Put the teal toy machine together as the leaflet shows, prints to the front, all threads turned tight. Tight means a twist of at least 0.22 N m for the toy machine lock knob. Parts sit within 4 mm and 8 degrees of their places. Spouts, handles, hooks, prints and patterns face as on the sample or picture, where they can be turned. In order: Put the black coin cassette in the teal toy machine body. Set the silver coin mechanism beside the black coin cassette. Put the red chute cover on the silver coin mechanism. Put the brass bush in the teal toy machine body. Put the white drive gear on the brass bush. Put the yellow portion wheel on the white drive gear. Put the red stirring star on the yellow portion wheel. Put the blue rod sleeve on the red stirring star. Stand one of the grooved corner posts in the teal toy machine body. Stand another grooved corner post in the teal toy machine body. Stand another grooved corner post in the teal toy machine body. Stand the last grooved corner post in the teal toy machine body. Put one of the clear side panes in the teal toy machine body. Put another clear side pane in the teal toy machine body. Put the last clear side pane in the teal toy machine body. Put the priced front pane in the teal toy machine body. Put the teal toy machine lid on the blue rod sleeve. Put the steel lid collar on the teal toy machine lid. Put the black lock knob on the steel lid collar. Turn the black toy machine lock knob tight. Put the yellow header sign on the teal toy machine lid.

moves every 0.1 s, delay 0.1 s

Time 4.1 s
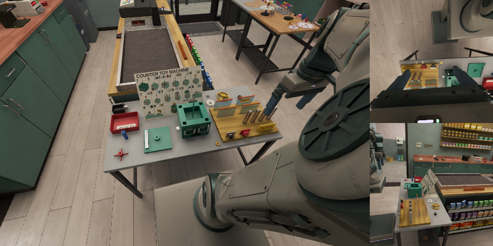C552 R576591330500600500403500478110e528521257 E486553

hold
B500500503
B500500511
B500500524
B500500538
B500500550
R499500500 B500500559
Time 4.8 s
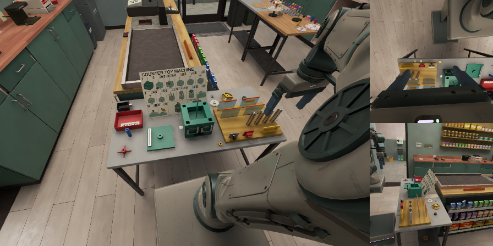C552 R576591330500600500403500478110e528521257 E486553

B500500567
B500500574
R500500501 B500500580
B500500583
B500500585
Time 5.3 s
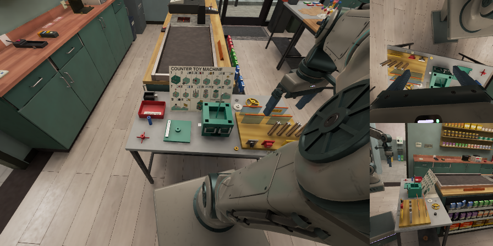C552 R576591330500600500403500478110e528521257 E486553

B500500585
B500500583
B500500579
B500500572
B500500565
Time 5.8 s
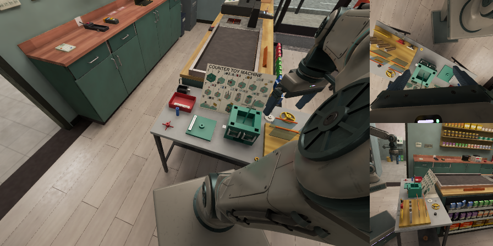C552 R576591330500600500403500478110e528521257 E486553

B500500555
B500500545
B500500533
B500500521
R501500499 B501500509
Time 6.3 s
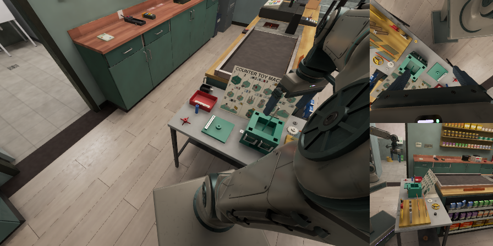C552 R576591330500600500403500478110e528521257 E486553

B508500502
B522500499
B539500499
B552500500
B559500500
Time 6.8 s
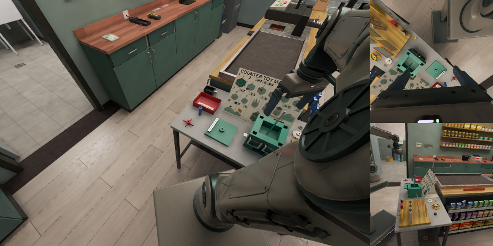C552 R576590330500600501403500478110e528521257 E486553

B560500500
B555500500
B544500500
B529500501
B513500501
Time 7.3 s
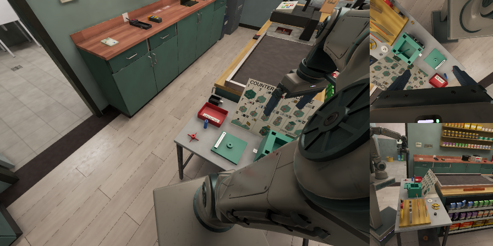C552 R576591329500600500403500478110e528521256 E486553

hold
hold
hold
hold
hold
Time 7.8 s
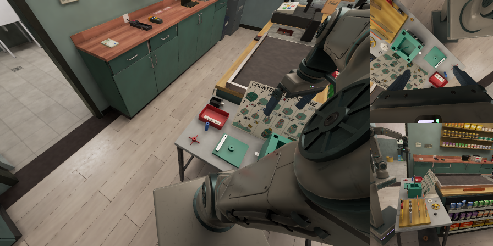C552 R576591330500600500403500478110e528521257 E486553

hold
E498500
E483500
E454501
E418502
E387502
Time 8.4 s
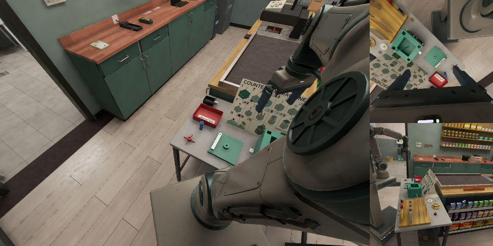C552 R567591337500600500405500469110e526521260 E481553

E369502
E367502
E382502
E411502
hold
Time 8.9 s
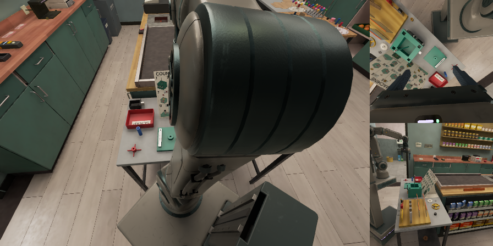C553 R491590359500600500441500419110e503520272 E445553

hold
hold
hold
hold
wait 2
R495504503500499500500
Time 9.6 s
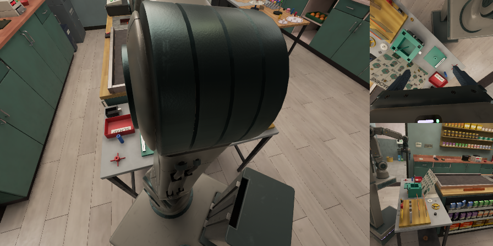C553 R474590357500600500452500412110e498520273 E438553

R490509507500498500500
R482516512500496500500
R476521516500494500469
R469527520500492500500
R465531523500492500500
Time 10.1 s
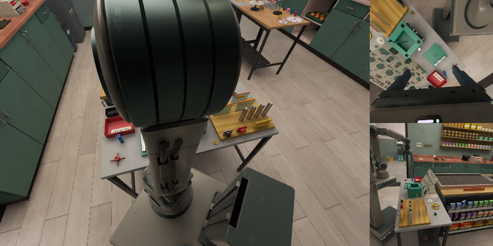C553 R466597362500600500458500409093e492519279 E438553

R462533524500491500500
R462533523500491500500
R462533523500491500500
R462533523501491500500
R463533523501491501500
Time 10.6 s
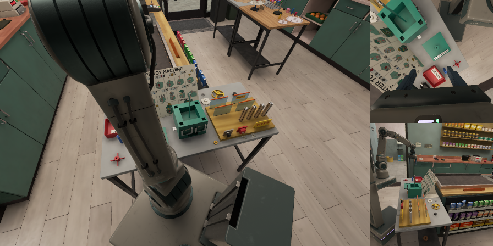C553 R448614374501600500473500404079e472521295 E437553

R463533523501491501500
R463533524500491501500
R462533524500491500500
R462533524500491500500
R462533523501491501500
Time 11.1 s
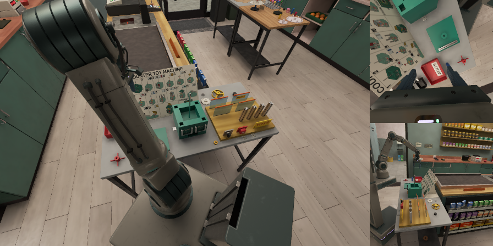C553 R429631387501600500489500401079e453529311 E438553

R462533523501491501500
R463532523500491501500
R462533523500491500500
R463533523500491500500
R463533523501491501500
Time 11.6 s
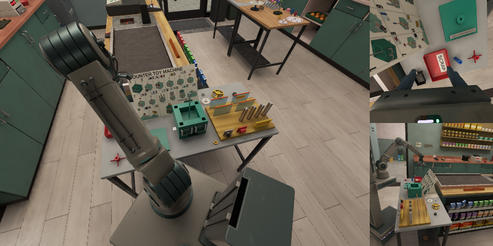C553 R410647399500600500505500400079e439543327 E438553

R463532524501491501500
R462533524501491501500
R462533523500491500500e477546522
R463534523500492500500
R464534522501492501500
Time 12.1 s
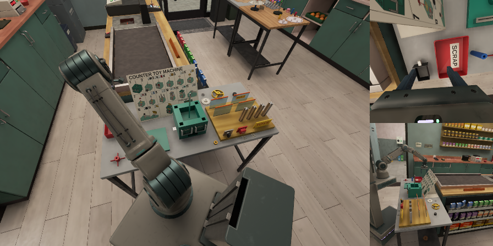C553 R391664411500600500521500402079e428564340 E438553

R470533520501493501500
R476529516500494501500
R484523510500496500500
R490518506
R496511503501499500500
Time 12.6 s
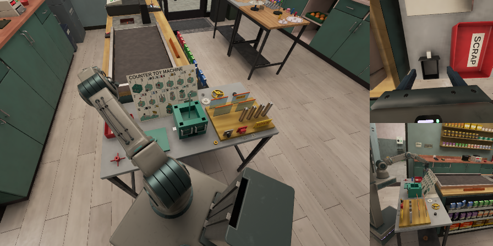C553 R378679419500600500530500405079e422588348 E438553

R499507501
hold
hold
R500500500
hold
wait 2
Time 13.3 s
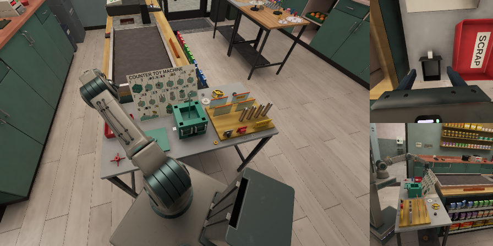C553 R377682419500600501531500405079e421592349 E438553

hold
R500507500
R500515500
R499524500500501501500
R498527501
R499524500
R499518500500501500500
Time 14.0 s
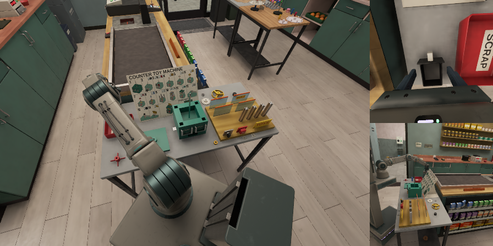C553 R377690419499600501530501405079e421597351 E438553

R499510500
R500505500
R500502500
hold
R500500500500500500460
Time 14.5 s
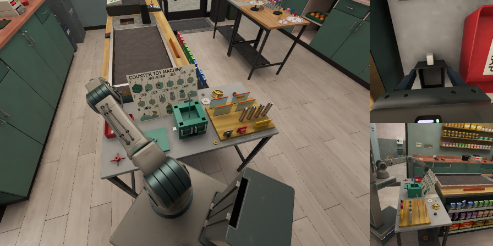C553 R377695420499600501529501404079e420601351 E438553

R500500500500500500460
R500500500500500500460
R500500500500500500490
R500500500500500500490
R500500500500500500490
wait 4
R501494499
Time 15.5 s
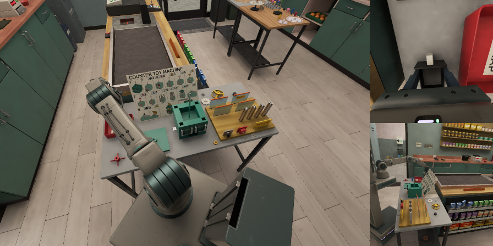C553 R377695420499600500529501404058e420601351 E438553

R502486497
R505474494
R508466490
R511460486
R513457483
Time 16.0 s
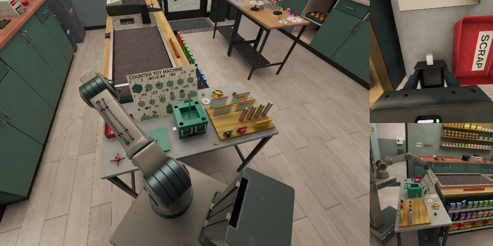C553 R379685417499600501529501404058e421591349 E438553

R514456481e506453480
R515456480e507455478
R515457480
R516457481
R516458481
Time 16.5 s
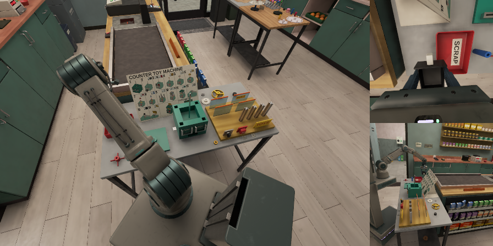C553 R386663407499600501529501404058e425566339 E438553

R515458481
R514460481
R513465483
R510473487
R507481492
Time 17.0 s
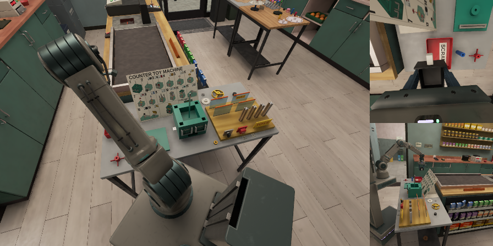C553 R393643398499600501529501404058e433549329 E438553

R504488495
R502493497
hold
hold
R500500500
hold
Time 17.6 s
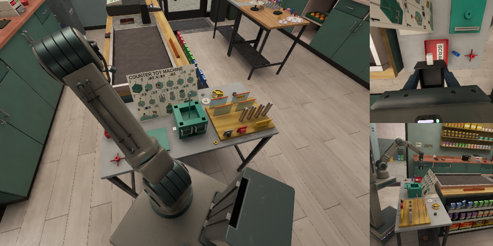C553 R395639395499600500529501404058e435545325 E438553

hold
B498500501
B491500505
B482500511
B471500518
B462499524
B453499529
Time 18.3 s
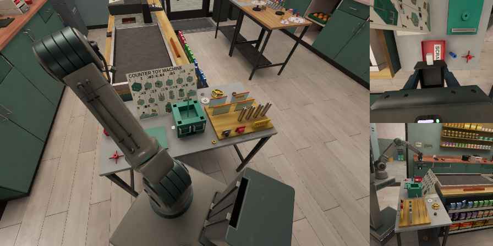C553 R395639395499600500529501404058e436545325 E438553

R500499499 B446498533
B439498535
B434498538
B429497540
B427497543
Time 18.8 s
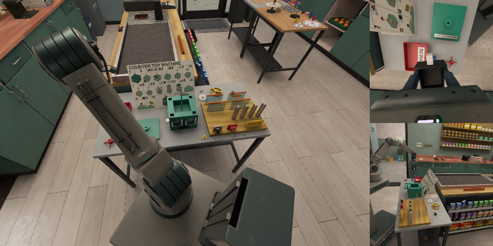C553 R395639395499600500529501404058e435545325 E438553

R500500499500499500500 B425497544
B426497541
B427497541
B430497541
B434497538
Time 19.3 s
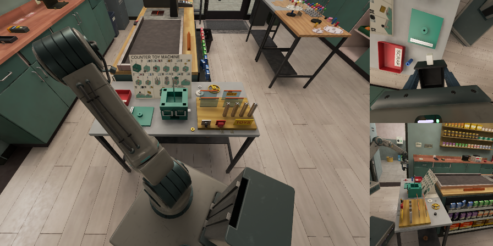C553 R395639395499600500530501405058e435545325 E437553

B440498534
R500500501 B446498530
B454499525
R500500501 B462499522
B472499515
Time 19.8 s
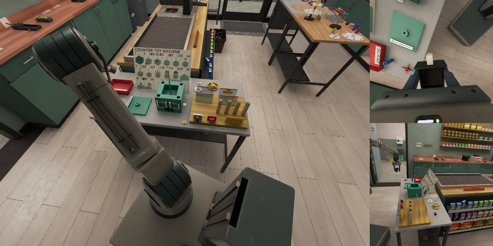C553 R395639395499600500530501405058e435545325 E437553

R500500501 B482499511
R500500501 B492500504
B498500497
B499500488
B498500477
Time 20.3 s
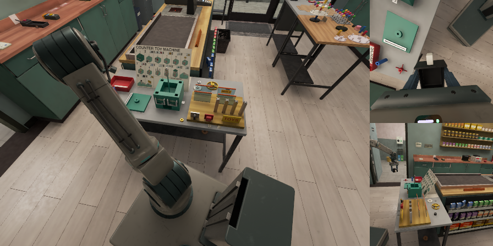C553 R395639396499600501530501405058e435545325 E437553

R502499500500501500500 B496500466
B495500456
R501500501 B494500447
B493500439
B492500432
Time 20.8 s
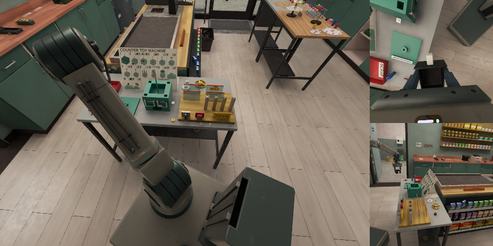C553 R395639396500600500529501404058e435545325 E438553

B491500425
R501500500 B490500420
R501500501 B490500415
B490500412
B490500410
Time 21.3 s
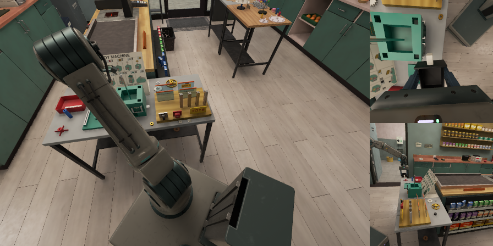C553 R396639396499600500529501404058e435545326 E438553

B489500410
B489500410
B490500412
B491500415
B491500421
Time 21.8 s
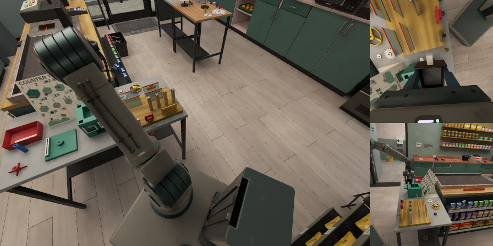C553 R396639396499600500529501404058e435545326 E437553

B491500427
R500499499 B492500434
B493500442
B494500451
R499500499 B495500462
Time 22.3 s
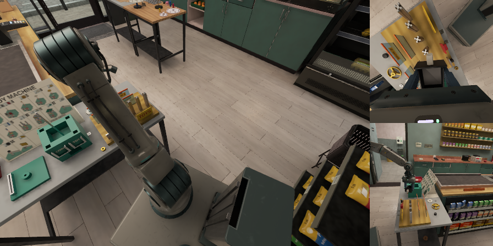C553 R396639396499600500529501404058e435545326 E437553

B496500472
B498500483
R499500499 B499500492
hold
hold
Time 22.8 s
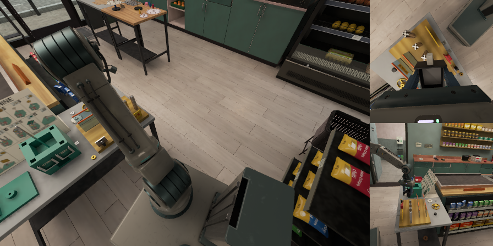C553 R395639396499600500529501404058e435545325 E437553

R500499500
hold
hold
hold
R500502500
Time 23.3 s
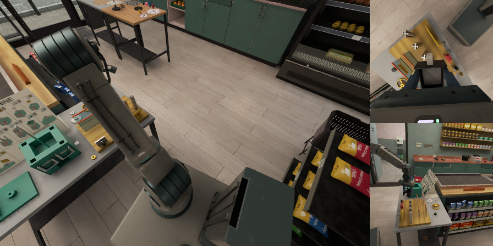C553 R395639396499600500529501404058e435545325 E438553

R500509500e500509500
R500517500e500518500
R500524500e500524500
R500524500e500523500
R500521500e500522500
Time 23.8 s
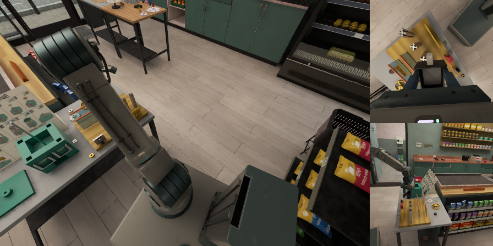C553 R395639396499600500529501404058e435544326 E438553

R501514500e501517499
hold
hold
hold
hold
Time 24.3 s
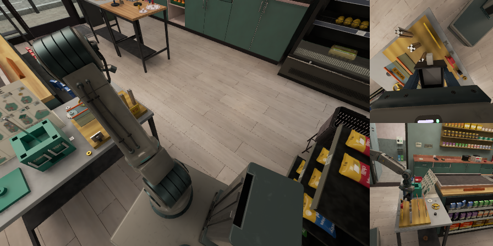C553 R395638396499600500529501404058e435545325 E437553

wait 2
E512497
R499500500 E537492
E572486
E606480
E632475
